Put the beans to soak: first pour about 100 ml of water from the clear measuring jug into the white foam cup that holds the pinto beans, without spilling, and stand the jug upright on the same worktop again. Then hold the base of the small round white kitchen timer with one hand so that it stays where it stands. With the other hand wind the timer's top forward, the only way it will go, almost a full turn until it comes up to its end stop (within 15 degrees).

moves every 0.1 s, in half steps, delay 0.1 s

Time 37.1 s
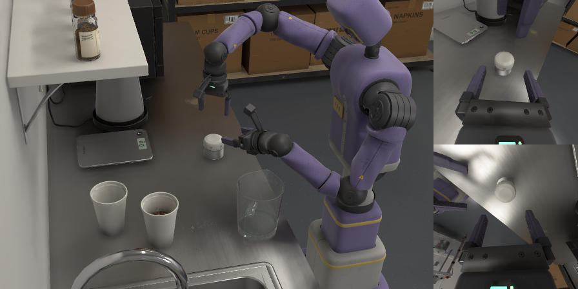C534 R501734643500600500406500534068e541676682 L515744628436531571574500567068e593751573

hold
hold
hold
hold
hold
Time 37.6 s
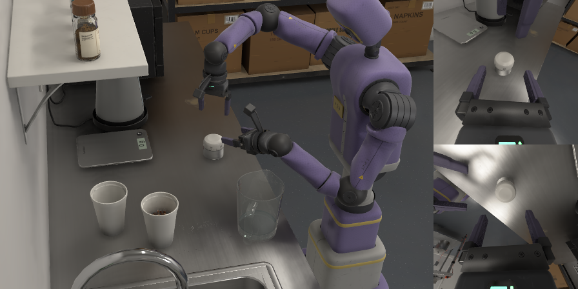C534 R501734643500600500406500534068e541676682 L515744628437531571575500567068e593751573

hold
hold
hold
hold
hold
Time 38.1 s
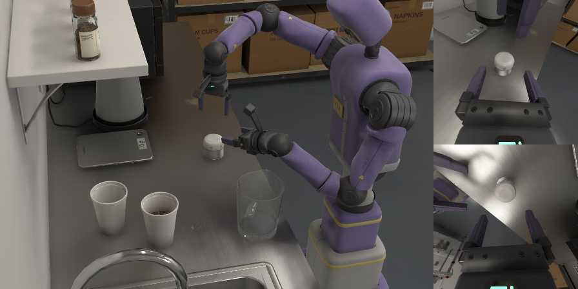C534 R501734643500600500406500534068e541676682 L515744628437531571575500567068e593751573

hold
hold
hold
hold
hold
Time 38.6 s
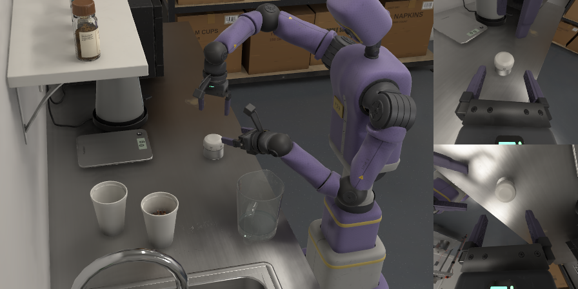C534 R501734643500600500406500534068e541676682 L515744628437531571575500567068e593751573

done
